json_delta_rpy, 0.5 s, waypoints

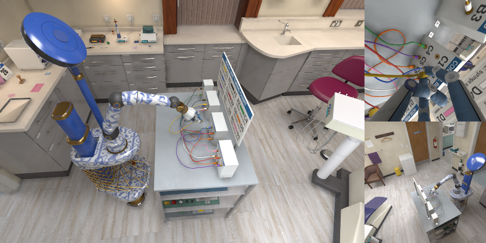R 686 -1 1052, 70 -2 -71, 71 0 70, 18, tips 0 28 103, 11 2 146, -11 2 146. Base. Camera 496 -793 1968, 6 65 -75, 100 -7 2

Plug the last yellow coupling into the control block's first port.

{"arm": {"position": {"x": 36.5, "y": 13.7, "z": -10.4}, "rotation": {"roll": 0.2, "pitch": -0.3, "yaw": 0.9}, "grip": 0.02, "thumb": {"thumb_x": 0.0, "thumb_y": 0.1, "thumb_z": -0.1}, "index": {"index_x": -15.9, "index_y": -2.4, "index_z": -7.9}, "middle": {"middle_x": 15.0, "middle_y": -1.0, "middle_z": -6.9}}, "base": {"forward": -0.1, "left": 0.0, "turn_left": 0.0}}
